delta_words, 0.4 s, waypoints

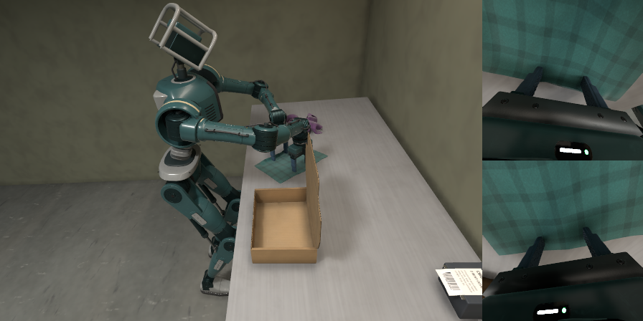R 186 812 1121, 1 100 0, 77 -1 63, 75. L 101 813 1226, 2 100 0, -78 2 -63, 75. Base. Camera 828, -6 56 83, 99 11 0

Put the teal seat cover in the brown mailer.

R down 10 L left 1 down 7 B500500500
